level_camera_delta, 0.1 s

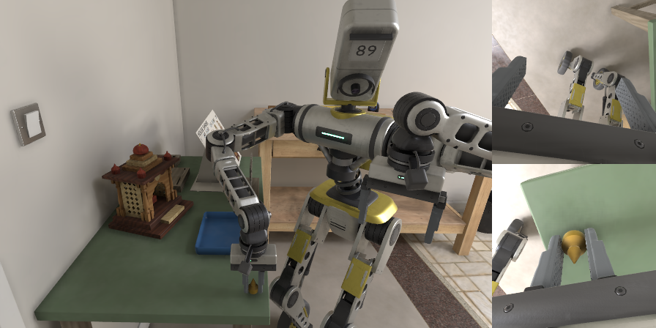R 18 606 616, 0 100 0, -100 0 2, 25. L 273 326 482, 0 100 0, -84 0 54, 102. Base. Camera 633, 0 39 92, 100 0 0

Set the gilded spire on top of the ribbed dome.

R500484500500500500475 L500500500 B500500500
